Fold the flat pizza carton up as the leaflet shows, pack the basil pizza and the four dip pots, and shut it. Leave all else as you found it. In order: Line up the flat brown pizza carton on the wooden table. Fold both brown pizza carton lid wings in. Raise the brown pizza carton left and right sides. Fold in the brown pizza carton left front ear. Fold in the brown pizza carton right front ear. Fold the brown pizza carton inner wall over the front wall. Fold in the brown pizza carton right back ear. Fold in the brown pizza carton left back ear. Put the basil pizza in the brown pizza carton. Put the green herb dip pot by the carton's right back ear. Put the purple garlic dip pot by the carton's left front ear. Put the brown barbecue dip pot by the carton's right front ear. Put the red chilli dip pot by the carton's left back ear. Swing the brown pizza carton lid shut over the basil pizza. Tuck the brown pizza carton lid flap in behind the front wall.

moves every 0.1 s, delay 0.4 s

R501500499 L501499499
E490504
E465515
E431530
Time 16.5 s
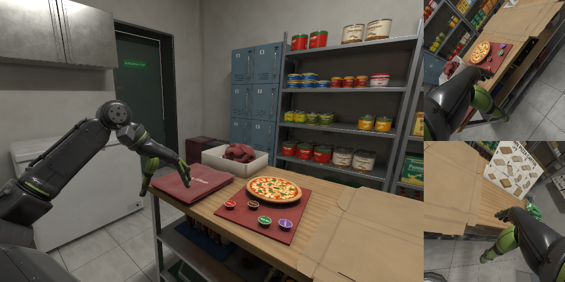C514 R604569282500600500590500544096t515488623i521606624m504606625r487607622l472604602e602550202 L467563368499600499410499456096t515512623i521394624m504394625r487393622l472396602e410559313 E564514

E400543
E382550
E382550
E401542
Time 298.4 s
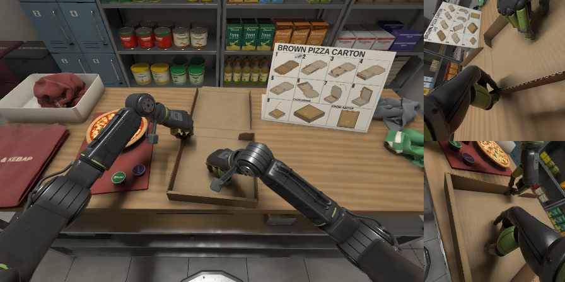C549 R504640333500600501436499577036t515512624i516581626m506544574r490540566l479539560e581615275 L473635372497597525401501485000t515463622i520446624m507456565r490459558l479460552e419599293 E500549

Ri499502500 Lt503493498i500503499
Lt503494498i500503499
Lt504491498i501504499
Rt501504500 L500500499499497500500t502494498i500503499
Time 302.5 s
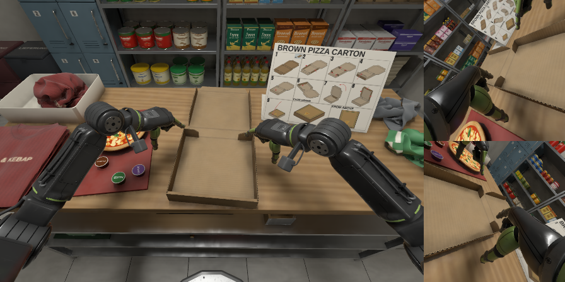C549 R540616345492596525433476570072t515488623i515605624m506544574r490540566l479539560e609601264 L464616353512596525422524442070t515512623i515399625m507456574r490459566l479461560e399605272 E500549

R495496461497481500500 L497496461497518500500
R495496465497484500500 L498496466497516500500
R497497480498491501500 L499498480498510500500
R499499493
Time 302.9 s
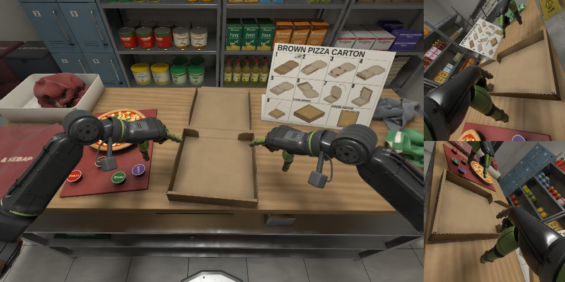C549 R540614331486596522418476552072t515488623i515605624m506544574r490540566l479539560e617594257 L463615337518596520410525464070t515512623i515399625m507456574r490459566l479461560e391602266 E500549

hold
R500500500500500500500
R500499499
hold
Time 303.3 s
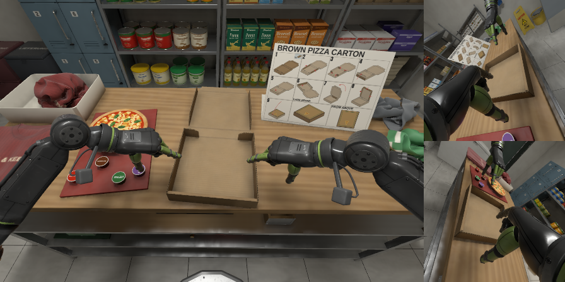C549 R538613322482597518411476540072t515488623i515605624m506544574r490540566l479539560e620591254 L462614328521597514405524477070t515512623i515399625m507456574r490459566l479461560e388601263 E500549

R500499498
R500499498
hold
hold
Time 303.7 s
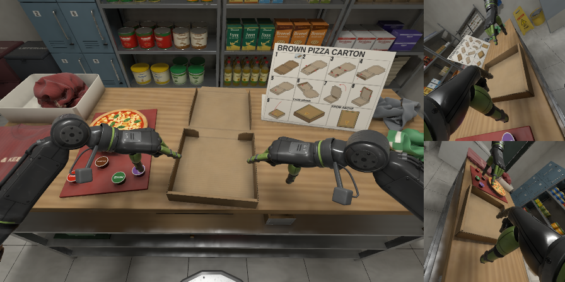C549 R538613322482597517411476540072t515488623i515605624m506544574r490540566l479539560e620590254 L463614328521597514406524477070t515512623i515399625m507456574r490459566l479461560e388601263 E500549

hold
Lt503486502i507495499
Li507496499
Lt503486501
Lt502490500i502500500
Li501497499
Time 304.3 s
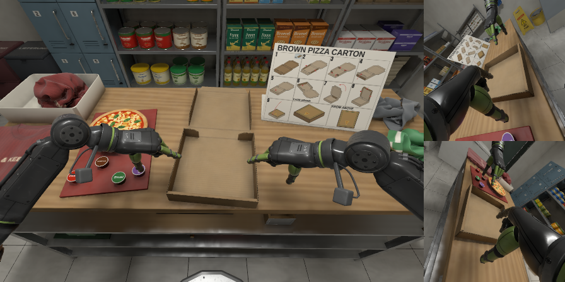C549 R539613322482597517411476540072t515488623i515605624m506544574r490540566l479539560e621590254 L462614328521597514406524477067t515510623i516398625m507456574r490459566l479461560e388601263 E500549

Li500496499
Lt500499500i500497499
hold
Li500502501
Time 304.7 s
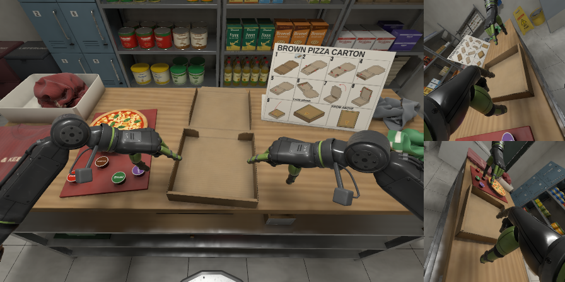C549 R539613322482597517411476540072t515488623i515605624m506544574r490540566l479539560e621590254 L462614328521597514406524477051t518494625i522399626m507456574r490459566l479461560e388601263 E500549

Li500503501
hold
Li500499500
Li500497499
B500506500
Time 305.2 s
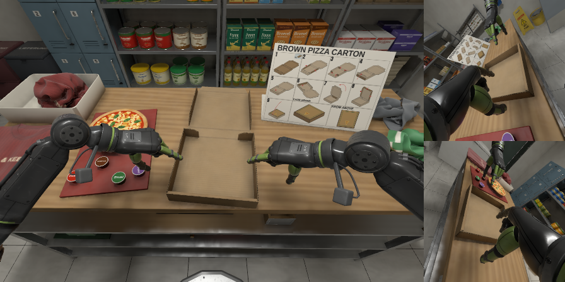C549 R539613322482597517411476540072t515488623i515605624m506544574r490540566l479539560e621590254 L462614328521597514406524477051t519493625i522396625m507456574r490459566l479461560e388601263 E500549

Li500501500 B501517499
R497499499 B503531498
Li500503501 B504543498
Li500504501 B504552498
